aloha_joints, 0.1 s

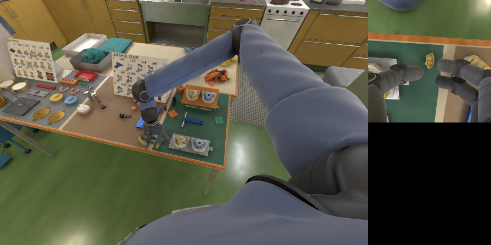R joints 88 24 -111 116 -70 -11 123, 589 -33 42, -1 1 -100, 55 84 0, 20, tips 0 -22 159, 15 21 160, -15 21 160. Torso joints 795. Base. Head -20 52. Camera 128 -30 784, 58 -21 -79, -34 -94 0
[1.530, 0.425, -1.941, 2.021, -1.228, -0.196, 2.150, 0.13, 0.000, -0.022, 0.159, 0.015, 0.021, 0.160, -0.015, 0.021, 0.160, 0.795, 0.000, 0.000, 0.000, -0.349, 0.907]

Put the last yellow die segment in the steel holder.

[1.506, 0.418, -1.949, 2.011, -1.217, -0.220, 2.144, 0.13, 0.000, -0.021, 0.159, 0.015, 0.021, 0.160, -0.015, 0.021, 0.160, 0.795, 0.000, 0.000, 0.000, -0.349, 0.907]
